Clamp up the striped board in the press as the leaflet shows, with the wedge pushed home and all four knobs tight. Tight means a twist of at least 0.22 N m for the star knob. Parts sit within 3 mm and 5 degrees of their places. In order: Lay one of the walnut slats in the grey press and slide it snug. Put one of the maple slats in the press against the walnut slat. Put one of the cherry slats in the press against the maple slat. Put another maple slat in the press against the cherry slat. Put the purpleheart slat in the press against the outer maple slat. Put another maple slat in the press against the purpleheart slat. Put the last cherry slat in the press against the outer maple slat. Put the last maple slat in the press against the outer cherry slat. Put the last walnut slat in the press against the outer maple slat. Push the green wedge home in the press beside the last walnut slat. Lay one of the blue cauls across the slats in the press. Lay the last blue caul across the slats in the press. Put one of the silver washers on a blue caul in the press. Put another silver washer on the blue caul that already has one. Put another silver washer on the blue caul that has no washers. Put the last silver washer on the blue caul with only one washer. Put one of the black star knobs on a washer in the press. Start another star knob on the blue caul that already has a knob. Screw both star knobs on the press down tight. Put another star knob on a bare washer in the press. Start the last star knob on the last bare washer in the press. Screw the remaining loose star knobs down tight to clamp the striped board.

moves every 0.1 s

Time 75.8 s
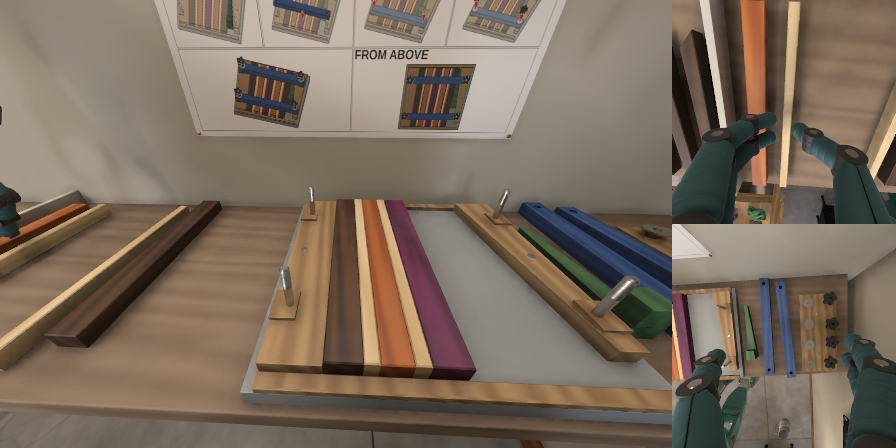C533 R601490298501597525600500496126t500425646i512574647m488574647e635450219 L393539307495600500600505496017t500517646i512484647m488484647e368443249 E509533

L503520497
L501518498
L501514499
L500507500
hold
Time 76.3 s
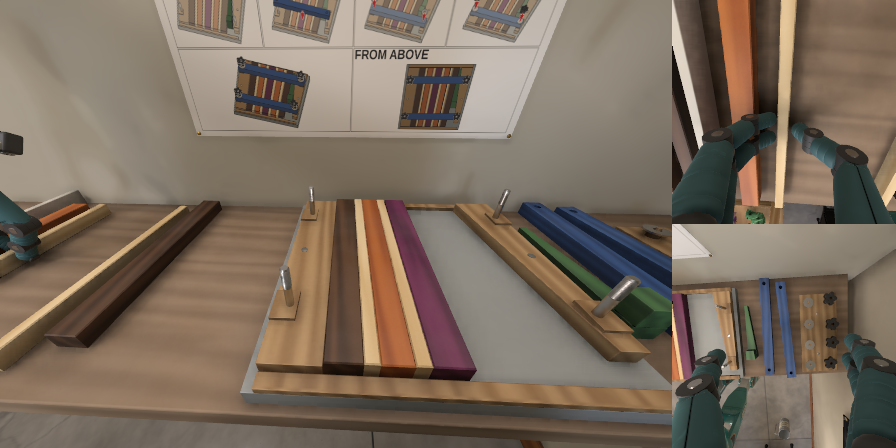C533 R601490298501597525600500496126t500425646i512574647m488574647e635450219 L394548306495600500600505496017t500517646i512484647m488484647e369445253 E509533

L500500500
hold
Lt500496500i500505500m500505500
Lt500495500
Lt500495500i500506500m500506500
Li500506500m500506500
Lt500493497i500506498m500505498
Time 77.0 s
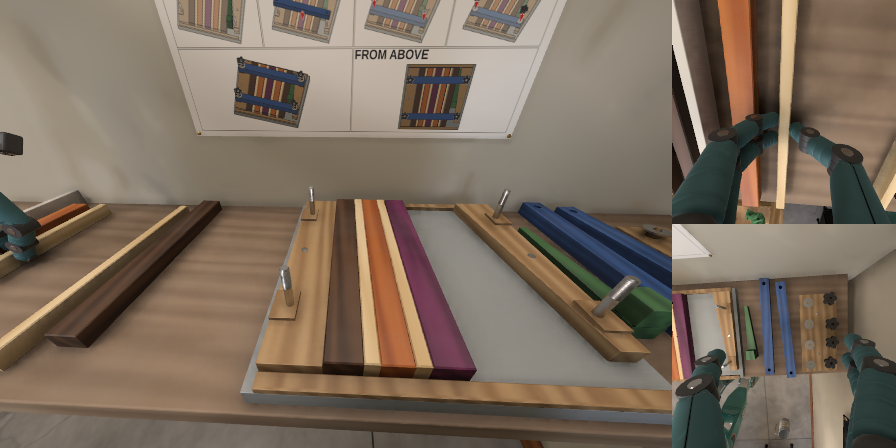C533 R601490298501597525600500496126t500425646i512574647m488574647e635450219 L394548306495600500600505496009t500514646i512488648m488488648e369445253 E509533

Lt500480490i500515493m500514493
Lt500470481i500523487m500523487
Lt500468479i500525486m500525486
L500499500t500468480i500525486m500525486
L500492500
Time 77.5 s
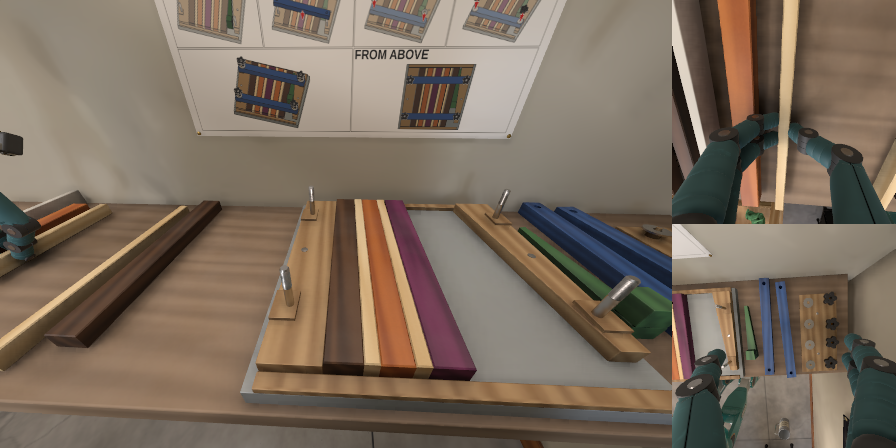C533 R601490298501597525600500496126t500425646i512574647m488574647e635450219 L394548306495600500600505496006t500512645i512489647m488489646e369445253 E509533

L503483500i500526486
L515474500
L529471499
L541477498
L548486498499500500500
